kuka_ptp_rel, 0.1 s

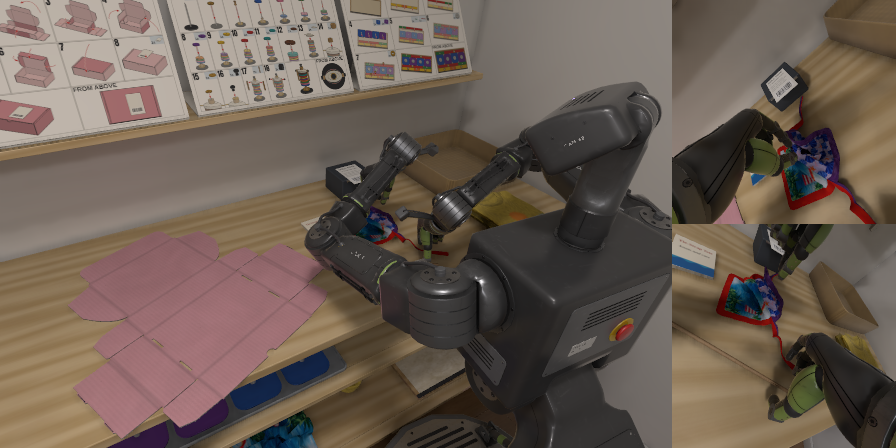R joints 98 13 -104 120 62 -100 133, 396 -20 792, 1 2 -100, 91 -42 0, 39, tips 16 9 118, 15 82 116, 7 43 74, -10 40 66, -22 39 60. L joints 72 11 -59 86 34 -98 58, 577 13 859, 1 0 -100, -100 -4 0, 0, tips 20 -36 125, 21 -59 126, 5 -38 67, -10 -38 58, -21 -38 55. Torso joints 264. Base. Camera -291 546 1466, 75 -34 -57, -40 -91 2

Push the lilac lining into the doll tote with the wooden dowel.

R: PTP_REL {A1 -0.16, A2 0.00, A3 -0.16, A4 -0.16, A5 -0.24, A6 0.14, A7 -0.06}
R: GRIP(24.0)
R: SET_thumb({thumb_x 0.1, thumb_y 4.4, thumb_z -0.4})
R: SET_index({index_x 0.1, index_y -3.8, index_z -0.1})
